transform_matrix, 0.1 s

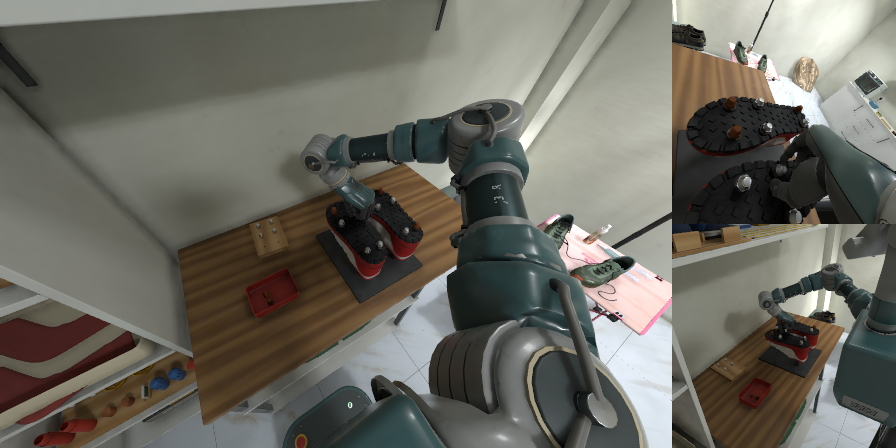R 481 -328 193, 0 0 -100, -70 -72 1, 14, tips 15 27 125, 15 68 126, 6 43 74, -10 40 65, -21 39 59. Base. Head -30 49. Camera 122 -43 678, 57 -33 -76, -50 -87 0
matrix: 0.715 -0.699 -0.005 0.481 -0.699 -0.715 -0.004 -0.328 -0.001 0.006 -1.000 0.193; gripper: 0.014; thumb: 0.015 0.027 0.125; index: 0.015 0.068 0.126; middle: 0.006 0.043 0.074; ring: -0.010 0.040 0.065; little: -0.021 0.039 0.059
base: 0.000 0.000 0.000
head: -0.525 0.855

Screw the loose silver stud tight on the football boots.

matrix: 0.967 -0.256 -0.003 0.481 -0.256 -0.967 -0.005 -0.329 -0.002 0.005 -1.000 0.193; index: 0.015 0.067 0.126; ring: -0.010 0.040 0.066
